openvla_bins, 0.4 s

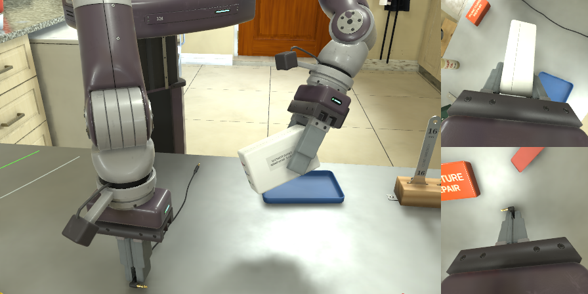R -113 167 538, 0 89 46, -98 -9 18, 5. L 111 23 618, -42 90 5, -23 -16 96, 44. Camera 1284, 0 -89 -46

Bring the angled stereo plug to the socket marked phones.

147 94 141 93 105 107 0 128 128 128 128 128 128 92
